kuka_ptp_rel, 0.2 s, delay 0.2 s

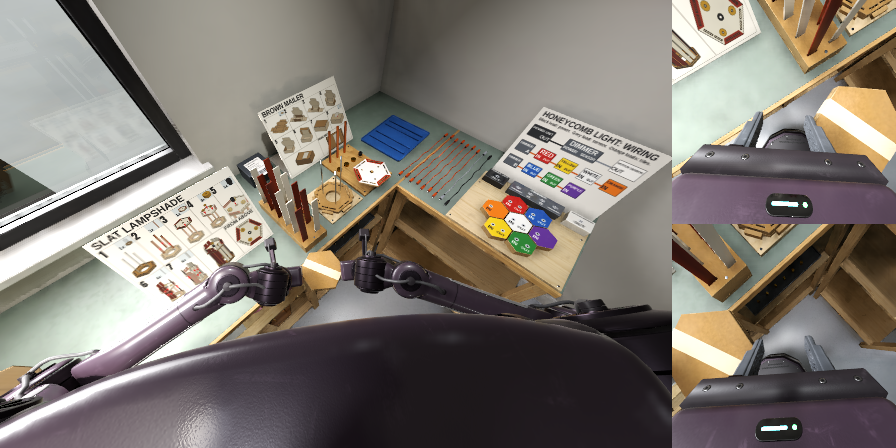R joints 3 43 -53 124 -13 -76 78, 363 -107 142, 44 -1 -90, -2 -100 0, 58. L joints 11 42 -54 122 -43 -75 105, 366 105 144, 44 0 -90, -1 -100 -1, 59. Torso joints 911. Base. Head -8 58. Camera 122 -9 788, 52 -7 -85, -14 -99 0

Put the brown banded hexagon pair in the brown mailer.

R: PTP_REL {A1 -0.12, A2 -0.09, A3 0.21, A4 -0.07, A5 -0.11, A6 0.04, A7 -0.07}
R: GRIP(59.5)
L: PTP_REL {A1 -0.03, A2 -0.11, A3 0.11, A4 -0.10, A5 -0.09, A6 0.00, A7 -0.04}
L: GRIP(70.2)
SET_base({forward -0.8, left 5.6, turn_left 0.41})
